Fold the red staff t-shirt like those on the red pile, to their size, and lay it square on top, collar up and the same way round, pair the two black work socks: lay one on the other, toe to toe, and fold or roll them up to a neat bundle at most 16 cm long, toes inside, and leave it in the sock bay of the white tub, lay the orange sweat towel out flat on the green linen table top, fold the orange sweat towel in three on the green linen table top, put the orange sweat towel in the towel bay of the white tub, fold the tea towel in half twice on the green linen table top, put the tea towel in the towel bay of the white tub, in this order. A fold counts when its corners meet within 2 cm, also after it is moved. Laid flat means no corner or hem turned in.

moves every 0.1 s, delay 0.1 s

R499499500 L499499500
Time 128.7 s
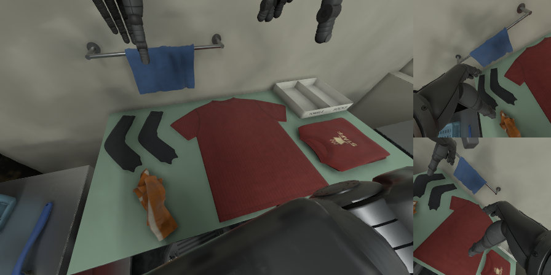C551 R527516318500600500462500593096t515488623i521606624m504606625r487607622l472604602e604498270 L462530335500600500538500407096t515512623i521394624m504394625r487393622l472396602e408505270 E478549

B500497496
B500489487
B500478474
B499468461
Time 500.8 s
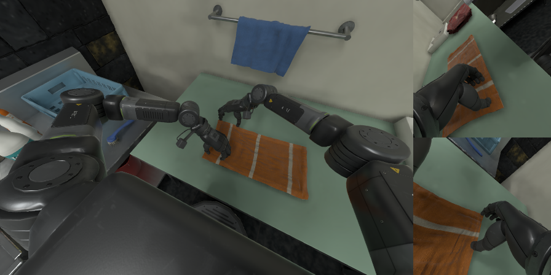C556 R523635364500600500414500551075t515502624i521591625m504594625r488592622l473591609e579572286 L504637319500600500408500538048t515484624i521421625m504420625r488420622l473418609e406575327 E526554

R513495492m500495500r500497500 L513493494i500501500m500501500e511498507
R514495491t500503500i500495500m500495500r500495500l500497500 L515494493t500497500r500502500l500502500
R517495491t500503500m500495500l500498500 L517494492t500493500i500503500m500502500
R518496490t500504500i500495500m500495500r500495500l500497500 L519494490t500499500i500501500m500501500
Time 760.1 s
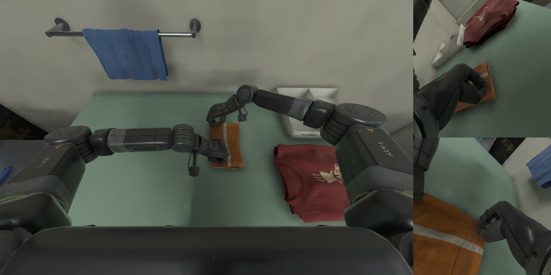C557 R507639359494600501401494511004t515538624i521558626m504557625r488553622l472555610e589574307 L508639311508600501402508483000t515455621i521446624m504444624r487447622l472444609e403589300 E500554

R504482500500512498500t500493501i500505500m500506501r500507499l500507500 L501483499499492502500t500513503i500492501m500493501r500493500l501493500
R506483501500513499500t500497500i500502500m500502500r500506500 L501484499499491502500t500510502i500494501m500496501r500494500
R508485502500513499500t500493500i500506500m500506500r500508500l500507500 L500486500499491502500t500510502i500493501m500494501r500492500l500492500
R510486503499512499500t500499500i500501500m500501500r500503500l501503500 L500486500500491501500t500504500i500497500m500498500r500496500l500496500
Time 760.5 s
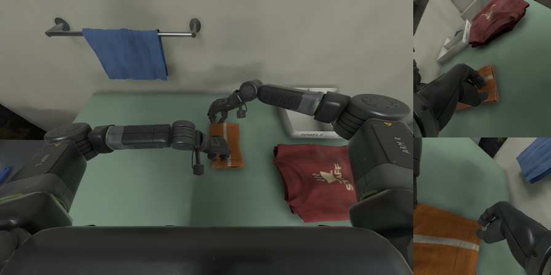C557 R509631359496600501404496527013t515533625i521561626m504561626r488560622l472562610e592567307 L508632311505600501404505472013t515467624i521439625m504438625r487439622l473437609e404587302 E500554

R513486505500512499500t500494500i500506500m500506500r500507500l501507500 L500487500500492501500t500507500i500494500m500494500r500494500l500494500
R515488505500512498500t500498500i500501500m500501500r500502500l500502500 L500489499500492502500t500502500i500499500m500499500r500499500l500499500
R517489505500512498500t500493500i500506500m500506500r500507500l500507500 L500491499500492502500t500506500i500494500m500494500r500495500l500495500
R518491506499512499500t500499500i500501500m500501500r500501500l500501500 L501492499499491502500t500502500i500498500m500498500r500498500l500498500
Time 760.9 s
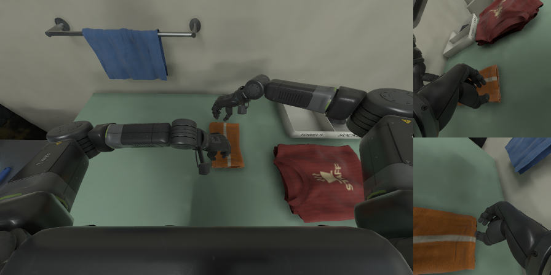C557 R514626361498600501409498542023t515528625i521566626m504566626r487566622l472568610e596562305 L508627311503600501408503462024t515473624i521434625m504434625r487433622l473431609e405587303 E500554

R519493506499511499500t500494500i500506500m500506500r500506500l500506500 L501494499499492502500t500505500i500494500m500494500r500494500l500494500
R518495506499510499500t500499500i500501500m500501500r500501500l500501500 L500496499499493502500t500502500i500498500m500498500r500497500l500497500
R514497504500508499500t500495500i500504500m500505500r500504500l500504500 L500498499500495501500t500504500i500497500m500497500r500496500l500496500e504497503
R509498503500505499500t500497500 L499499500500497501500i500498500m500498500
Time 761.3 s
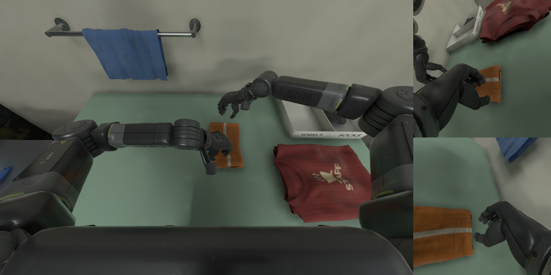C557 R521624364499600500416499555032t515524625i521570626m504570626r487571622l472573610e600559303 L508626311500600500412500452033t515477624i521429625m504429625r487428622l473426609e408587304 E500554

R504499501 Ll500499500
L499499499500499500500
hold
L500499499
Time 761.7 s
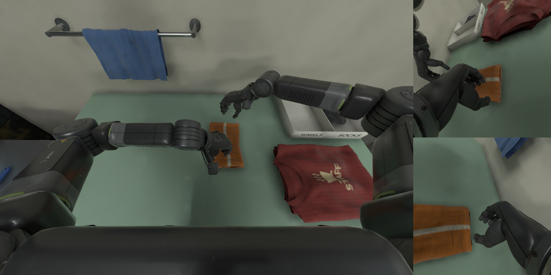C557 R523624365500600500418500557037t515521624i521573626m504573626r487573622l473575610e601559302 L508626311500600500413500450037t515479624i521427625m504427625r487426622l472424609e409586305 E500554

hold
R499499499500501500500
R499499500500502500500 L500500500500498500500
R499498501500504500500t500499500i500501500r500501500l500501500e499495501 L502501500500495500500t500501500l500499500
R499497503501506500500 L504503501500491500500
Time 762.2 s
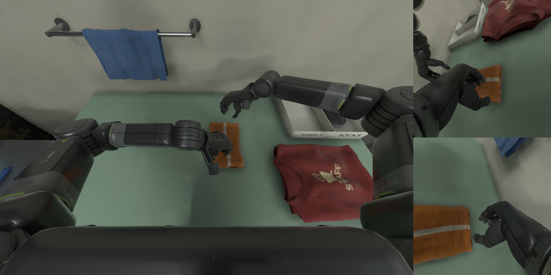C557 R523624365500600500419500559037t515521624i521573626m504573626r487573622l472575610e601558302 L509626311500600500414500449037t515479624i521427625m504427625r487426622l472424609e409586305 E500554

R499497504501508500500 L506505502501489500500t500501500i500499500m500499500r500499500
R499497505500510500500 L506506503501487499500
R499497505500510500500t500499500i500501500m500501500l500501500 L507506503501486499500t500501500i500499500m500499500l500499500
R499496505500510500500 L507505503501485499500i500499500m500499500
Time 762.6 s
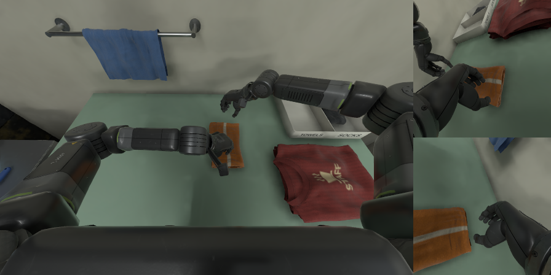C557 R523623367500600501426500568038t515520624i521573626m504574626r487574622l472576610e600557303 L511628313501600501423501436039t515480624i521426625m504426625r487425622l472424609e413590305 E500554

R500497505500510500500r500501500 L507505503501485500500t500502500i500499500m500499500r500499500l500499500
R500497506500511500500 L507506503501486500500i500499500m500499500l500499500
R500497506500511500500t500499500r500501500l500501500 L507506503501486500500i500499500m500499500r500498500l500499500
R499496505501511500500e496495503 L506506503501486500500l500499500
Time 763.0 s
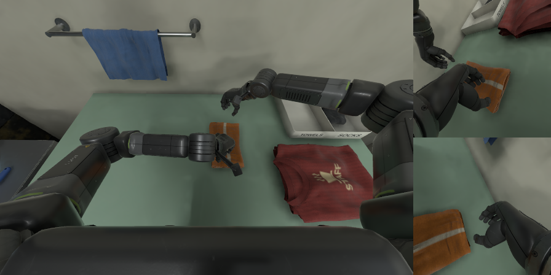C557 R523623369500600500436500577040t515519624i521574626m504574626r487575622l472577610e599556304 L514631314501600502437502423042t515482624i521425625m504425625r487424622l472422609e419595304 E500554

R499496505501510499500i500501500m500501500r500501500 L506505502500486499500t500501500i500499500m500499500l500499500
R499496505500510499500 L506506503500486499500l500499500
R499497505500510500500t500499500l500501500 L506505503501486500500t500501500i500499500m500499500r500499500l500499500
R499497506500511500500 L506505503501487500500l500499500
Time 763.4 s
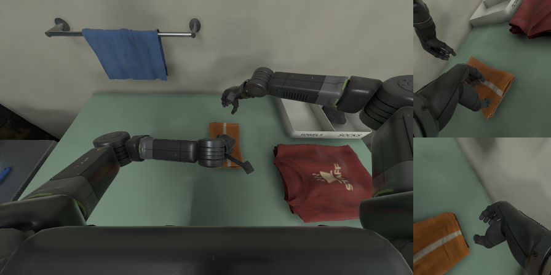C557 R523622372500600500448500585041t515519624i521575626m504575626r487576622l472577610e597554305 L517633316501600502452502412043t515482624i521424625m504424625r487423622l472421609e425599303 E500554

R499497505500510500500i500501500m500501500r500501500 L506504502501489500500
R499497505500509500500 L503503501500492500500e510502500
R499497503500507500500 L502505500
R499498502500505500500 L499511500
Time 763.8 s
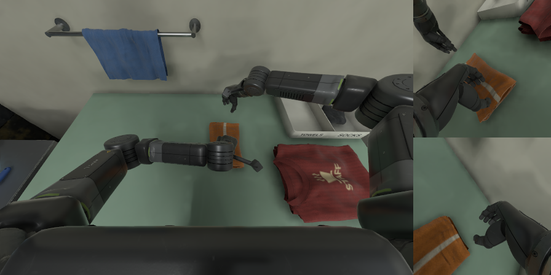C557 R523621374500600500459500591043t514518624i521576626m504576626r487577622l472578610e595554306 L518635317501600502465503406044t515483624i521424625m504423625r487422622l472421609e431602302 E500554

R499499501500503499500 L499516499
L499517499
L499513499
L499509499
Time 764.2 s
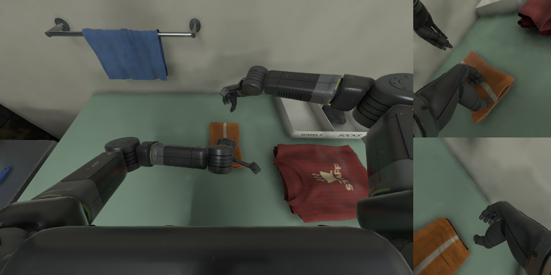C557 R523621375501600500463500593043t514518624i521576626m504576626r487577622l472578610e594554307 L519641317501600502465502406044t515483624i521423625m504423625r487422622l472421609e431603301 E500554

L499505500t501497500i500502500m500501500r500505500l500505500
L500503500501499500500t501492499i500504499m500502499r500507500l500506500
L500503501t502484498i500508499m500504499
L500503502t503474494i499513498m500507499
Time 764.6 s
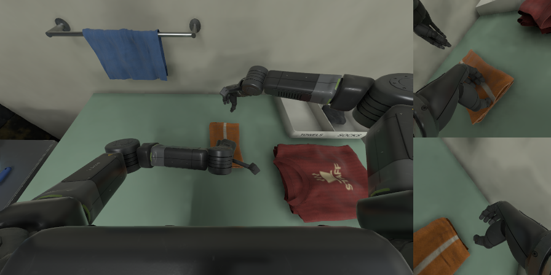C557 R523621375501600500463500593043t514518624i521576626m504576626r487577622l472578610e594554307 L519642317501600503465503406043t514483624i521425625m504424625r487426622l472425609e431604301 E500554

L500502502t503472492i499515497m500508499r500502500l500502500
L500502501i500513497m500508499r500504500l500504500
L499501501t500488497i500511498m500508499r500505500l500506500
L499501501500500499500t500496500i500508499m501506500r500505500l500506500
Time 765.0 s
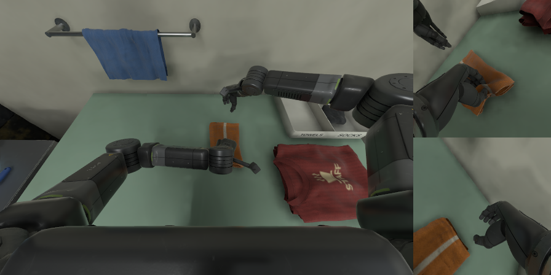C557 R523621375501600500462500593043t514518624i521576626m504576626r487577622l472578610e594554307 L519642318501600504466504406011t517459619i521435624m504431624r487432622l472429609e431604300 E500554

L499501501t499495499i500508498m501506499r500505500l500505500
L500502501500500500500t499497500i500506499m500505500r500505500l500505500
L500502501r500504500
L500502502501500500500t499497500r501504500
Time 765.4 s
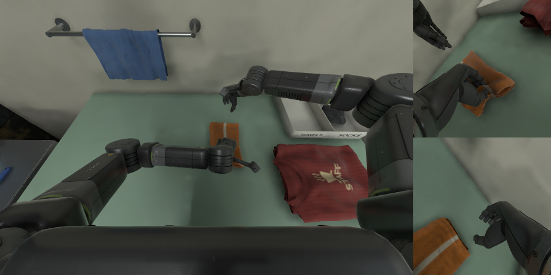C557 R523621375501600500462500593043t514518624i521576626m504576626r487577622l472578610e594554307 L520642319502600504466504406009t517461621i521438624m504436624r487437622l472436609e431604301 E500554

L500502502t500490497i500508498m500505499l500502500
Li500507498r500503499
L500502502501500500500t501482493i500510497m501506498r500503499l500502500
L500502503m501506498l501502500
L500502503502500500500t501480491i499512496m501507498
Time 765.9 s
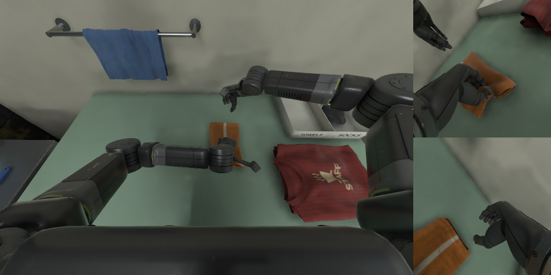C557 R523621375501600500462500593043t514518624i521576626m504576626r487577622l472578610e594555307 L520642320502600505466505406008t517462622i521440624m504438625r487440622l472439609e432604301 E500554

L499502503502500499500t501479491i499512496r500502500l500502500
L499502503502500499500i499513496m500506498r500502500
Lt501478490m500507497r500503500l500502500
L499503502502500500500t501477490i499513495
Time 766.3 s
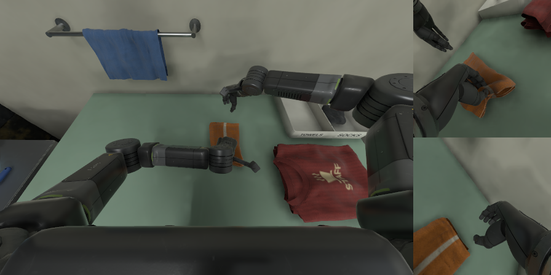C557 R523621375501600500462500593043t514518624i521576626m504576626r487577622l472578610e594555307 L520642321503600507465508407005t518461622i521441625m504440624r487442622l472441609e431604301 E500554

Li499514495m500507498
Lr500502500l500501500
Lt501477489r500502500l500501500
Lt501476489i500515494m500507497r500503500l500502500
hold
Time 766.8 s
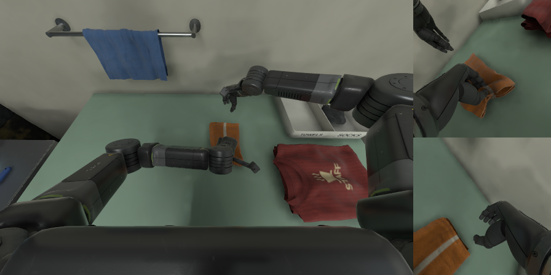C557 R523621375501600500462500593043t514518624i521576626m504576626r487577622l472578610e594555307 L521642321503600509465510407004t517461623i520442625m504442625r487445623l472444609e431604301 E500554

L498502501m501507497
L498500501502500499500
L498498500505500498500e497499501
L498496499508500497500m500507497
L498494499511499496500
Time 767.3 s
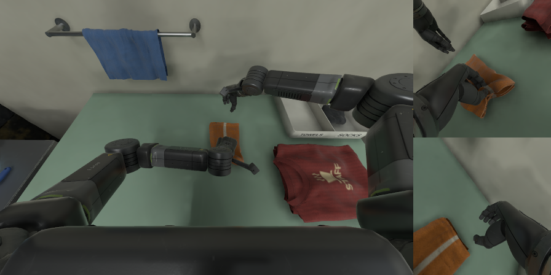C557 R523621375501600500462500593043t514518624i521576626m504576626r487577622l472578610e594554307 L521641321505599513465514407003t518460623i520442625m504442625r487445623l472445609e431604301 E500554

L498494498513499495500t501476489
L499494496514500495500i500516494
L499495496514500495500
L499496497514500495500m501508497
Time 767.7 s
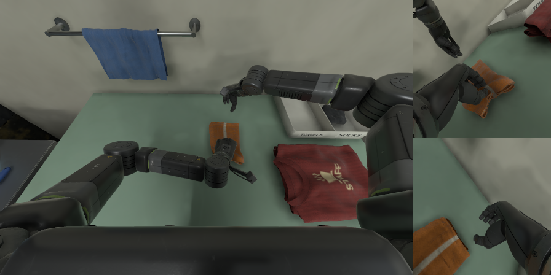C557 R523621375501600500462500593043t514518624i521576626m504576626r487577622l472578610e594554307 L520639321510596527467528410002t517459622i520441625m504442625r487446622l472445609e429605299 E500554

L498498498513500495500r500502499l500501500e495503496
L498498498510500496500t501477489
hold
L500499499
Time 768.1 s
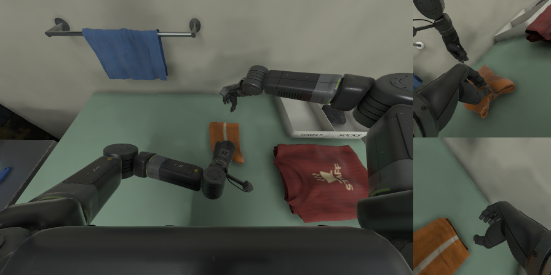C557 R523621375501600500462500593043t514518624i521576626m504576626r487577622l472578610e594554307 L520638321516589543469546417002t518459622i521440626m505442625r487447622l472445609e427607297 E500554

hold
hold
hold
L499499499501500500500
L499499499503500499500
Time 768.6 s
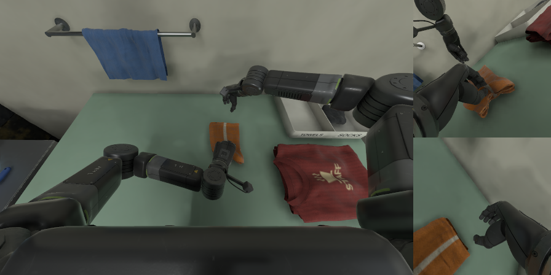C557 R523621375501600500462500593043t514518624i521576626m504576626r487577622l472578610e594554307 L520638321516589543469546417002t518459622i521440626m505442625r487447622l472446609e427607297 E500554

hold
Li499518493
L499499499t501477489
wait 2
R499501496500502500500
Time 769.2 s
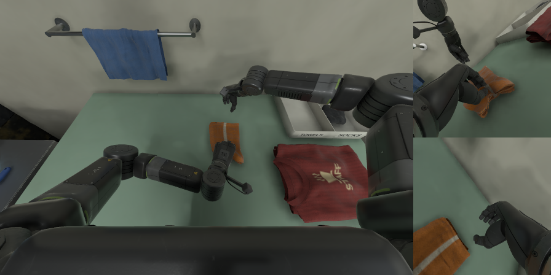C557 R523621375501600500462500593043t514518624i521576626m504576626r487577622l472578610e594554307 L520638321517587546470549418002t518459622i520441626m505442625r487447622l472446609e427608297 E500554

R497504491501503501500
R496510483501505501500
R494515477501507500500
R493518473501508500500e501509499
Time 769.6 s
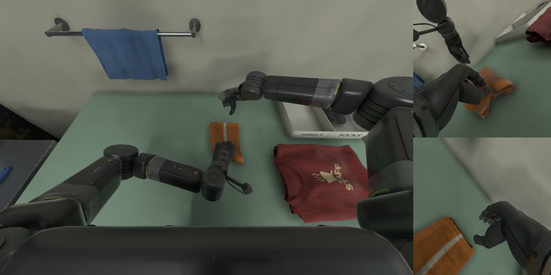C557 R522624371500600501467499594043t514518624i521576626m504576626r487577622l472578610e595556306 L520638321517587546470549418002t518459622i520441626m505442625r487447622l472446609e427608297 E500554

R492519472501508500500
R493519473501508500500
R493518474500508500500
R494514479500507500500
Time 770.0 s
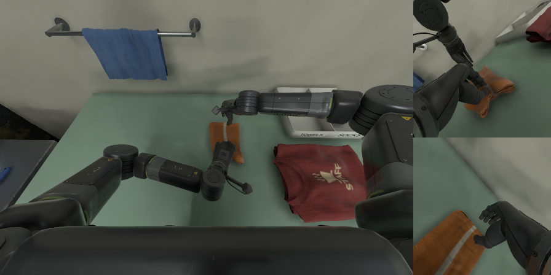C557 R520631361500600502478498597043t514518624i521576626m504576626r487577622l472578610e596560306 L520638321517587546470549418002t518459622i520441626m505442625r487447622l472446609e427608297 E500554

R496510486
R498512493500502500500
R499516496
R500517499
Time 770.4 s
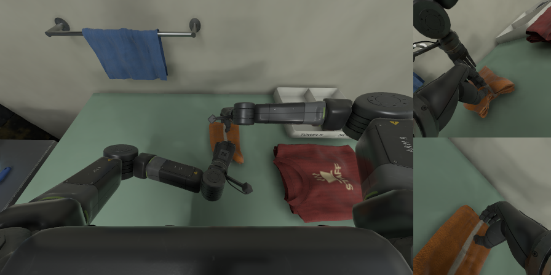C557 R518636356500600502483498599043t514518624i521576626m504576626r487577622l472578610e595565306 L520638321517587546470549418002t518459622i520441626m505442625r487447622l472446609e427608297 E500554

R500515499
R499511499
R499507499t501501500i500498500m500499500r500497500l500499499
R500504498t501506499i500496499m500498499r500493500l500494499e498500501
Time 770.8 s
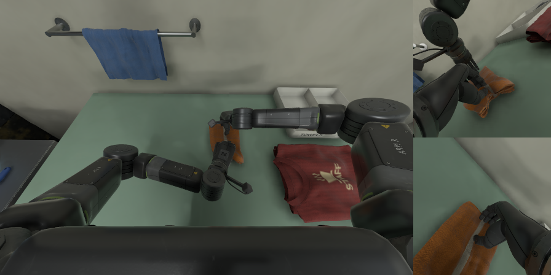C557 R518641356500600502483498599043t514518624i521576626m504576626r487577622l472578610e594568306 L520638321517587546470549418002t518459622i520441626m505442625r487447622l472446609e427608297 E500554

R500503497t501512498i500494499m500496499l500494500
R500503496t502521496i500489498m500494499
R500503496500500500500t503529492i500485497m500492498r500498500l500498500
R500503495t503524492i500486497m500492498r500497500l500497500
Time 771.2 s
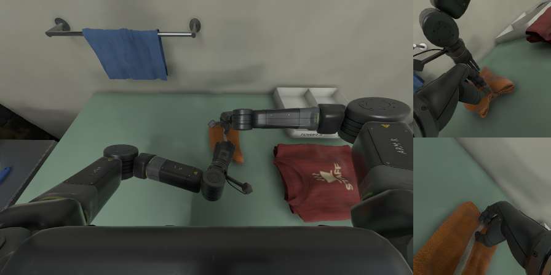C557 R519642356500600503483497598024t515531622i521569624m504571625r487570622l472572609e594568306 L520638321517587546470549418002t518459622i520441626m505442625r487447622l472446609e427608297 E500554

R500502495t502517494i499488497m500492499r500495500l500495500
R500501495t501510497r500494500l500495500
R501501495500500500500t501511496i500489497m500493499r500494500l500496500
R501502494t501510497i500489498r500495500l500496500
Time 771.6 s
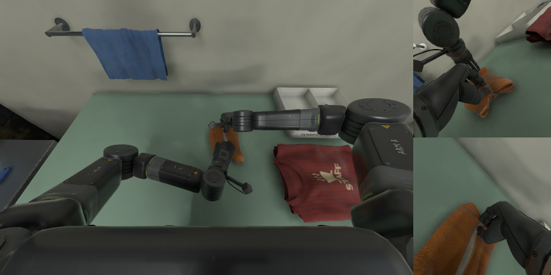C557 R519642355500600503483497598009t517541620i520564624m504567624r487566622l472567609e594568305 L520638321517587546470549418002t517459622i520441626m505442625r487447622l472446609e427608297 E500554

R501502494t501512495i500488497m501493498
R500502494500500499500t501513495m501493498r500497499l500498500
R500502494t501515494i500487496m501492498r500497499l500498500
R500502494500500500500t501516493i499486495m500492498r500497499
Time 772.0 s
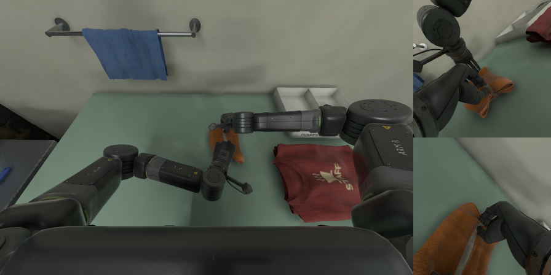C557 R519642354500600505483496598008t517541621i521564625m504565624r487562622l472563609e595569305 L520638321517587546470549418002t517459622i520441626m505442625r487447622l472446609e427608297 E500554

R501502494500500500500t501516493i499485496m500492498r500497500l500498500
R501502494500500500500t501516493m500491498
R501502494500500500500i500485495r500497500
R501502494500500500500t501518492i500484495m500491497r501496499l500498500
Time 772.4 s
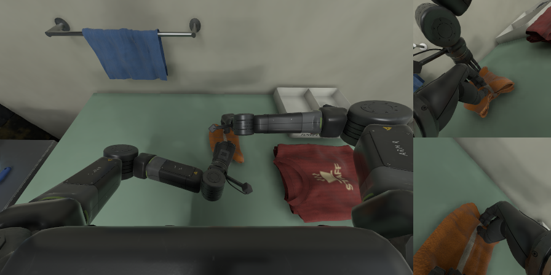C557 R519642353500600506483494598007t517541621i520563625m504564625r487561622l472561609e596569304 L520638321517587546470549418002t518459622i520441626m505442625r487447622l472446609e427608297 E500554

R501503494501500500500m501491497
hold
Rt501519492i499483494m500490497r500497500l500499500
hold
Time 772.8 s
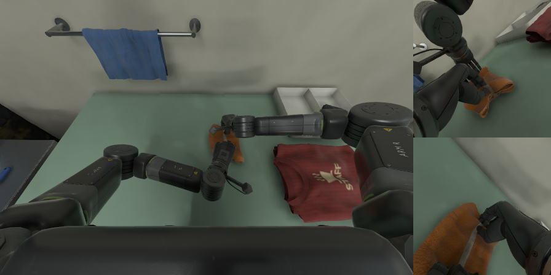C557 R519642352499600508483492598007t517542621i521563625m504563625r488559622l472559609e596570304 L520638321517587546470549418002t517459622i520441626m505442625r487447622l472446609e427608297 E500554

Rm500490496l500499500
Rt501520491i499482494r500497499
R500503497m501490496l501499500
hold
Rr500497499l500499500
hold
hold
Rm501490496r501497499
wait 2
R500501497 L500498499
R500499497 L499496499
R500495497 L499493499
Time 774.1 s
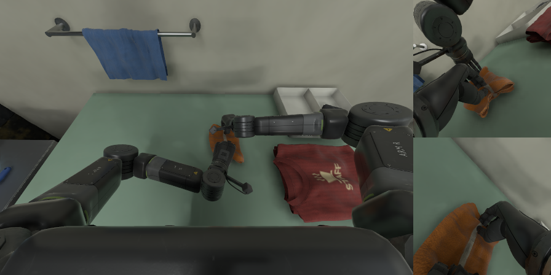C557 R519642352499600507483492598006t517542622i521563626m504562626r487558622l472557609e596570304 L520638321517587546470549418002t517459622i520441626m505442625r487447622l472446609e427608297 E500554

R500491498i500481493m500490496 L499490500
R500486499t502521490 L500488499
R500484500r500497499l500499500 L500486499
R499483500m501490496e502488501 L500486499
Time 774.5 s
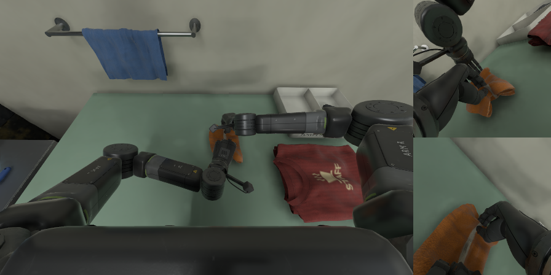C557 R519638351499600507483493598005t518541622i522562626m504561625r488556622l472557609e597568304 L520635321517587545470549418002t517459622i520441626m505442625r487447622l472446609e427607297 E500554

R499484499 L499486500
R499484500 L499487499
R500486500 L499488499
R499488500 L499491499e502495504
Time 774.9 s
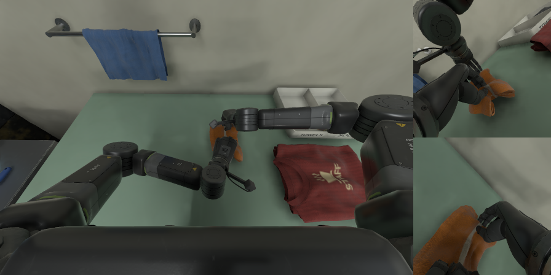C557 R519633352499600507483493598005t518541622i523562626m504561626r487555621l472556609e598565304 L520630321517587546470549418002t517459622i520441626m505442625r487447622l472446609e428606299 E500554

R499492499 L499493499
R499496499
hold
hold
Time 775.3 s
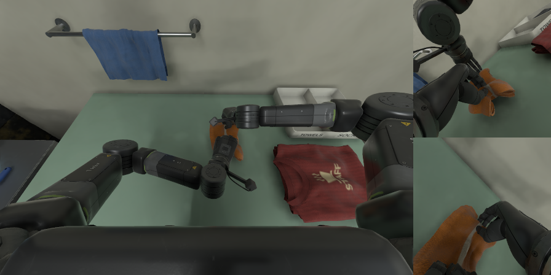C557 R519631352499600507483493598005t518541622i523562626m504561626r487555621l472556609e598563304 L520628321517587546470549418002t517459622i520441626m505442625r487447622l472446609e428604300 E500554

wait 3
R499496500 L500496500
R499492502 L500493502
R500485505 L501485505
R501480508 L501480508
R502475511 L502475511
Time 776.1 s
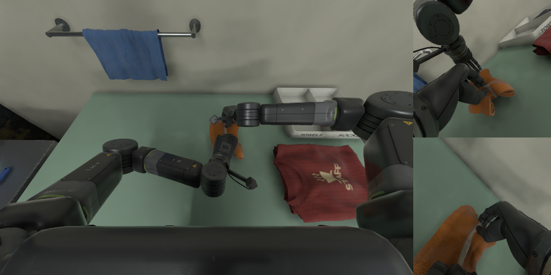C557 R519628353499600506483494598005t518541622i523562626m504561626r487555621l472556609e598562304 L521626322517587546470548418002t517459622i520441626m505443625r487447622l472446609e428604300 E500554

R502474512e501483501 L502474512e504486511
R503475513 L503475513e504485512
R503477513 L504477513
R504481514 L504481514
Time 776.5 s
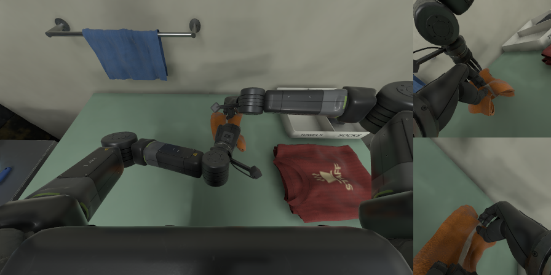C557 R521619358499600507483493598005t518541622i523562626m504561626r487555621l472556609e598556304 L522616327517587546470549418002t518459622i520441626m505442625r487447622l472446609e430599304 E500554

R504484515 L504484515
R505489516 L504490516
R505493516 L505493516
R505495517 L506496517
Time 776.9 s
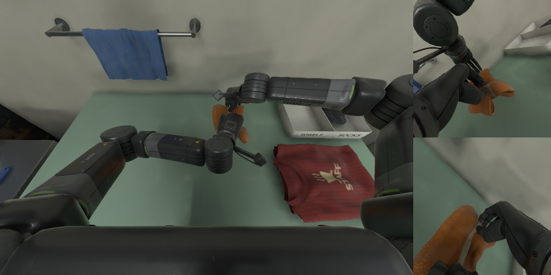C557 R522613364499600506483494598005t518541622i523562626m504561626r487555621l472556609e598553304 L524610333517587545470548418002t517459622i520441626m505442625r487447622l472446609e431595307 E500554

R505496517500499500500 L507496517500499500500e505493504
R506496518 L507497518e507493504
R507497518 L508497518e507493504
R508497519501499500500 L508497519501499499500e508495504
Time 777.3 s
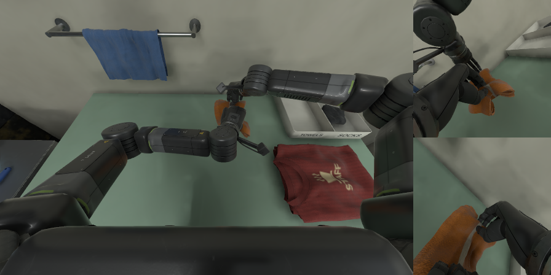C557 R524612370499600506482494598005t518541622i523562626m504561626r487555621l472556609e598553305 L526610339516588545470548418002t517459622i520441626m505442625r487447622l472446609e433593308 E500554

R509497520 L509496520501499499500
R510497521501499500500 L510497520
R510497521500499500500e495496503 L511497521500499500500
R510498521t500522490e495497503 L511498521
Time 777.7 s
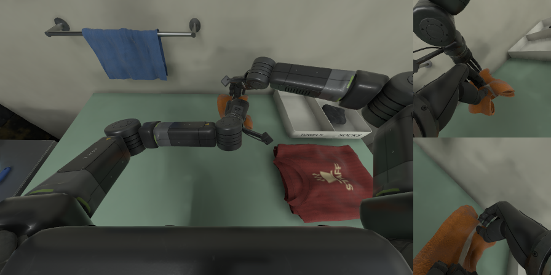C557 R528611379499600507481493598005t518541622i523562626m504561626r487555621l472556609e597553305 L530609348516587546471549418002t517459622i520441626m505442625r487447622l472446609e436591309 E500554

R511497522501499500500 L511498521500499500500
R512499522 L512499522500499500500
R512498523501499500500 L513497523
R512498524500499500500 L514497524501499499500e517491504
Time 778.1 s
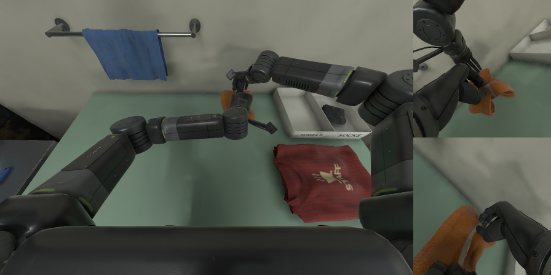C557 R532611386499600506480493598005t518541622i523562626m504561626r487555621l472556609e595552306 L534609356515588546472548417002t517459622i520441626m505442625r487447622l472446609e442589310 E500554

R513498524r500499500 L514498524501499499500e517485506
R512498523 L513499523e516480507
R512498521501499499500 L512498521500499500500e516478507
R509498516 L509498515e513481505
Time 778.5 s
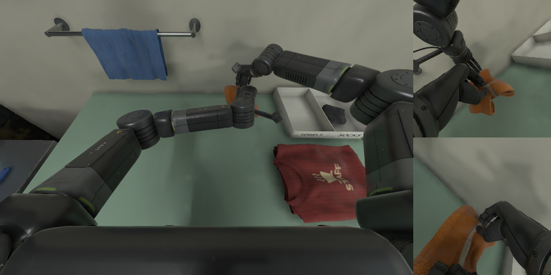C557 R538611397499600506479494597005t518541622i523562626m504561626r487554622l472556609e592553308 L541608366515587546473549417002t517459622i520441626m505442625r487447622l472446609e448584312 E500554

R505498510 L505498510e509486504
R502498504 L502498504
R500498500500500500500
R499498499
